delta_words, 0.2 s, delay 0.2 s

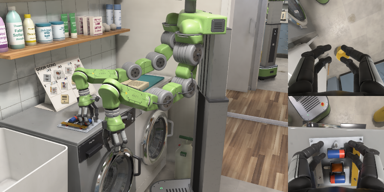R -299 687 1518, 16 98 -8, -40 -1 -91, 63, tips 18 -39 147, 18 40 146, -18 38 147, -18 -38 146. L -118 624 1091, 5 100 -6, 63 -8 -77, 24, tips 18 20 147, 18 -20 147, -18 -20 146, -18 20 146. Base. Camera 1573, 0 34 94, 100 0 0

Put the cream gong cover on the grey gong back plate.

R up 9 open 1t500501500i500500500m500501500r500499500 L right 0 tipaway 0 close 1t500500500i500500500m500500500r500500500 B500500500
